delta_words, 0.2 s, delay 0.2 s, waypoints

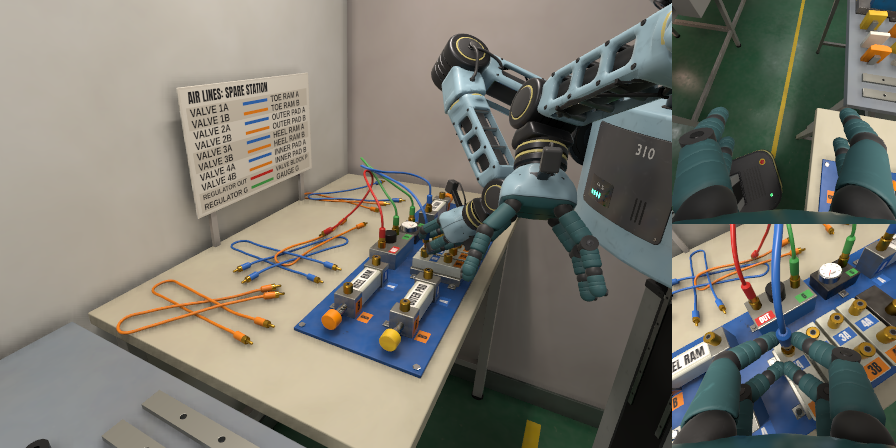R 201 402 808, -44 68 59, 86 13 49, 9, tips 19 -11 131, 19 14 130, -19 5 130, -19 -5 130. L 219 252 413, -22 77 -60, -94 0 35, 112, tips 19 66 131, 19 -66 131, -19 -66 131, -19 66 131. Base. Camera 495, -1 40 92, 100 2 0

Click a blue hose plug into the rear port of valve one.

R down 8 tipright 1 close 9t500514494i501475487m500480488r500520488 L right 0 tipaway 0 B500501500
